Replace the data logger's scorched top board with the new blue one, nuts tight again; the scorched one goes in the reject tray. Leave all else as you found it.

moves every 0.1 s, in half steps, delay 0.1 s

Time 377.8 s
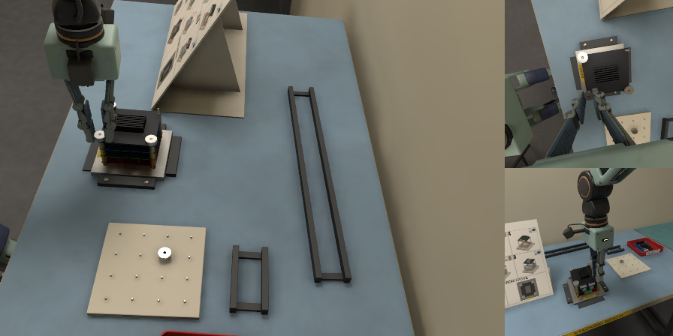C547 R448643402500600500600500498017e373534381

R500500500501606498500
R500500500500606500500
R500500500500606500500
R500500500500604500500
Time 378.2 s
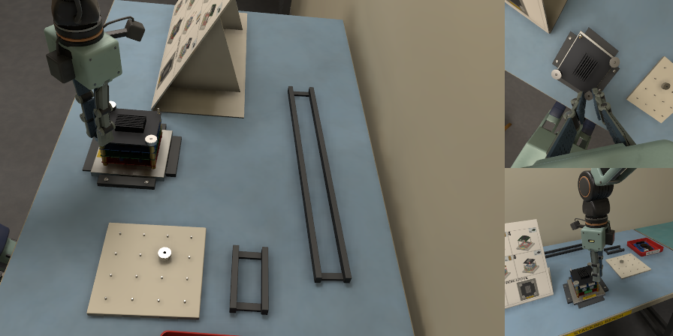C547 R448643402500600500568500426017e372534381

R500500500500604500500
R500500500500604500500
R500500500500604500500
R500500500500606500500
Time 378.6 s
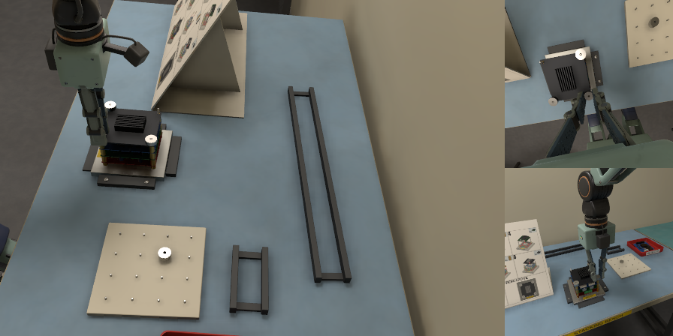C547 R448643402500600500505500400017e373534381

R500500500500604500500
R500500500500604500500
R500500500500604500500
R500500500498604499500
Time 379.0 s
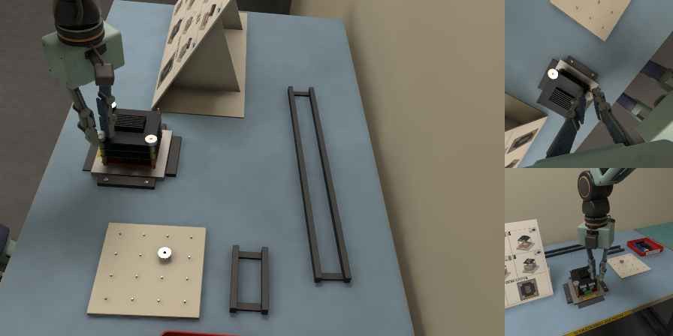C547 R448643402500600500424500435017e373534381

R500500500498606499500
R500500500501604498500
R500500500501606498500
R500500500500606500500
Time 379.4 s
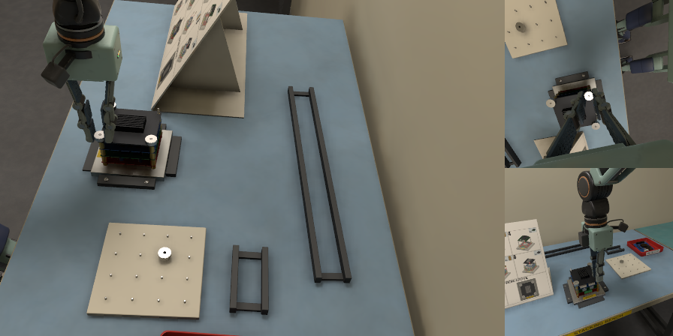C547 R448643402500600500400500508017e373534381

R500500500500600500500
R500500500500588500500
R500500500500570500500
R500500500500540500500
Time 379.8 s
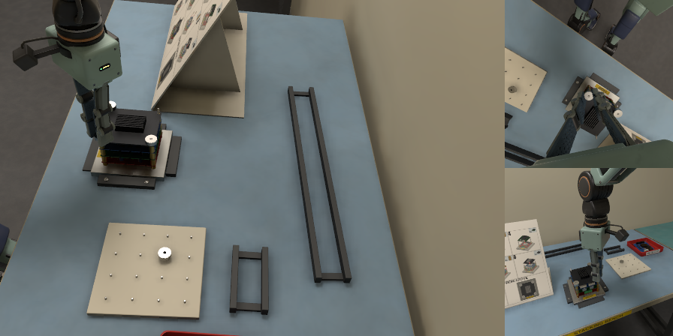C547 R448643402500600500433500574017e373534381

R500500500500514500500
hold
hold
R500500500500470500510
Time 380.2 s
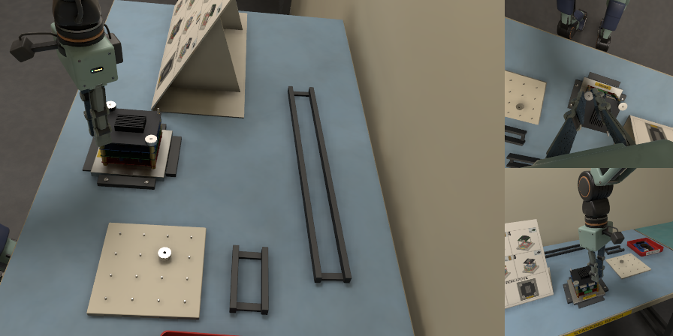C547 R448643402500600500448500585017e373534381

R500500500500440500500
R500500500500418500500
R500500500500402500500
R500500500500398500500
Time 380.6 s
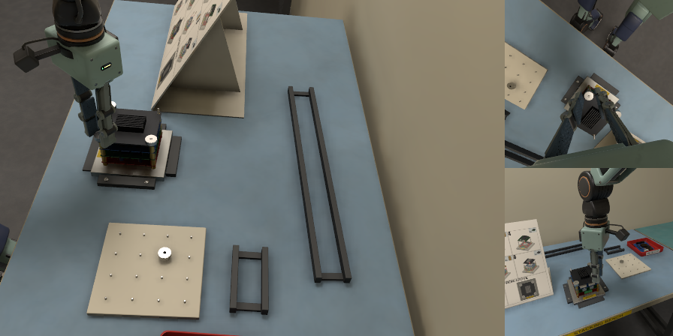C547 R448643402500600500418500558027e373534381

R500500500500396500500
R500500500500394500500
R500500500500396500500
R500500500500394500500
